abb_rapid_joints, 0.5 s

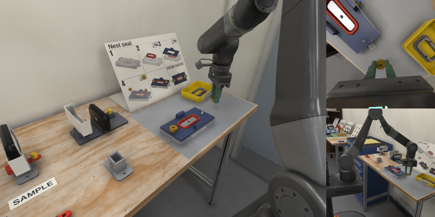R joints 17 37 84 0 59 -85, 521 -210 71, 0 0 -100, 93 -37 0, 25. Torso joints 449. Base. Camera 42 321 440, 73 -43 -53, -49 -87 2
MoveAbsJ [17.0,36.9,84.0,-0.4,59.1,-85.3], vmax, fine, tool0;
g_MoveTo 25.0;
Set_torso [448.9];
Set_base [0.0,0.0,0.0];

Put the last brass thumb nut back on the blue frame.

MoveAbsJ [10.2,33.4,90.6,-0.1,56.1,-141.4], vmax, fine, tool0;
g_MoveTo 0.0;
Set_base [0.1,0.0,0.0];
